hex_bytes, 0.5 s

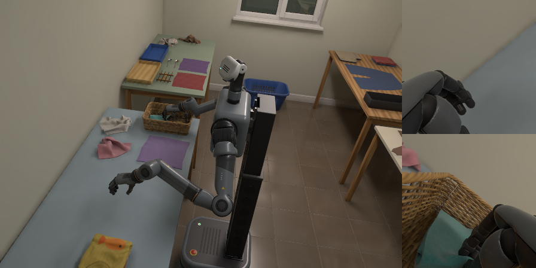R -139 1246 1950, -37 93 5, -92 -37 11, 3, tips 8 33 123, 24 49 124, 6 55 127, -13 52 121. L -274 1126 1111, -18 98 4, 97 18 -15, 42, tips 17 -18 124, 26 -76 125, 6 -76 125, -15 -76 121. Base. Camera 2098, 5 57 82, 100 -9 0

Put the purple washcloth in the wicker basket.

8077F78018008008008B780367384882196D8178009228147E88E97FC800800800800800800914800800800800800800800800800800800800800800800
